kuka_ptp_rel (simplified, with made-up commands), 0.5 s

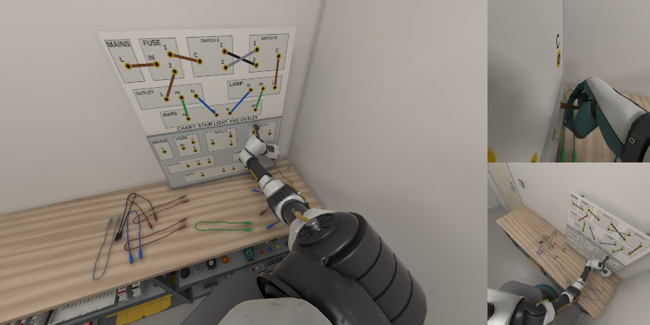R joints 29 31 55 -20 -77 127, 477 -656 151, 43 -32 -84, -60 -80 0, 0, tips 14 36 105, 19 56 108, 7 45 63, -10 43 56, -22 42 51. Torso joints 462. Base. Head -43 43. Camera 50 -62 750, 53 -50 -68, -68 -73 0

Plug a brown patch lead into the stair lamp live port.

PTP_REL {A1 -3.13, A2 0.98, A3 5.45, A4 1.78, A5 -3.18, A6 -0.24}
GRIP(10.4)
SET_thumb({thumb_x -6.2, thumb_y -32.4, thumb_z 15.1})
SET_index({index_x -6.4, index_y 33.3, index_z 17.4})
SET_middle({middle_x 0.0, middle_y -1.0, middle_z 1.9})
SET_ring({ring_x 0.3, ring_y -0.4, ring_z 1.8})
SET_little({little_x -0.9, little_y -1.5, little_z 0.9})
